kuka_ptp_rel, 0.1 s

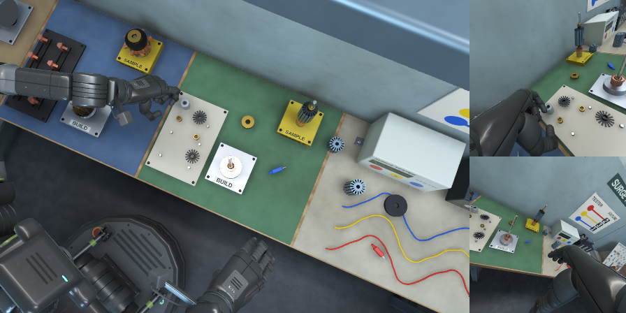R joints 154 56 -81 114 -80 102 -121, 451 -225 1024, 0 0 -100, 100 0 0, 96, tips 15 -12 123, 21 106 124, 4 106 125, -13 107 122, -28 104 102. L joints 126 57 -90 111 83 -62 61, 585 164 851, -2 -34 -94, -100 8 0, 14, tips 17 -26 107, 17 -68 108, 6 -43 74, -10 -40 66, -22 -39 60. Torso joints 78. Camera 518 -158 1800, 11 11 -99, 71 -71 0

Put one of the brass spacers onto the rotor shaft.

L: PTP_REL {A1 0.16, A2 -0.70, A3 -0.38, A4 1.22, A5 -2.95, A6 -1.92, A7 5.89}
L: GRIP(14.5)
